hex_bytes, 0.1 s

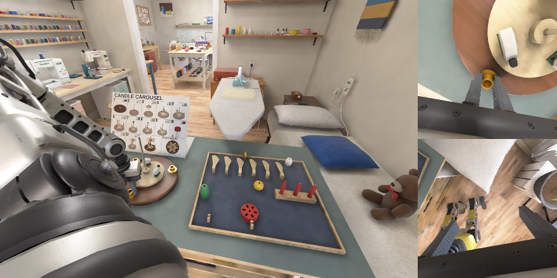R 405 85 -166, 0 100 0, 64 0 -77, 110. L -285 489 386, 0 100 1, 97 0 23, 20. Base. Head 50 34. Camera 539, 0 56 83, 100 0 0

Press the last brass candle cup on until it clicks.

80080080080080080000080180082B800800800FFF800800800800800
